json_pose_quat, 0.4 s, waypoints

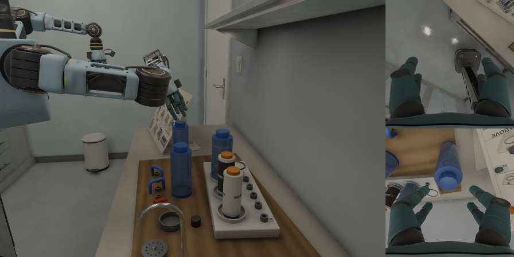R 557 -180 219, 30 -30 -91, 70 72 0, 71, tips 19 -44 131, 19 43 131, -19 44 131, -19 -43 131. L 448 320 325, 0 0 -100, 0 -100 0, 112, tips 19 66 131, 19 -66 131, -19 -66 131, -19 66 131. Base. Camera -50 -930 470, 63 71 -32, 74 -67 0
{"right": {"position": [0.557, -0.180, 0.219], "rotation": [0.200, 0.368, 0.904, -0.082], "gripper": 0.071, "thumb": [0.019, -0.044, 0.131], "index": [0.019, 0.043, 0.131], "middle": [-0.019, 0.044, 0.131], "ring": [-0.019, -0.043, 0.131]}, "left": {"position": [0.448, 0.320, 0.325], "rotation": [0.001, 1.000, 0.001, -0.001], "gripper": 0.112, "thumb": [0.019, 0.066, 0.131], "index": [0.019, -0.066, 0.131], "middle": [-0.019, -0.066, 0.131], "ring": [-0.019, 0.066, 0.131]}, "base": [0.000, 0.000, 0.000]}

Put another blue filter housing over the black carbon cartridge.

{"right": {"position": [0.553, -0.180, 0.144], "rotation": [0.201, 0.361, 0.907, -0.082], "gripper": 0.072, "middle": [-0.019, 0.043, 0.131], "ring": [-0.019, -0.044, 0.131]}}
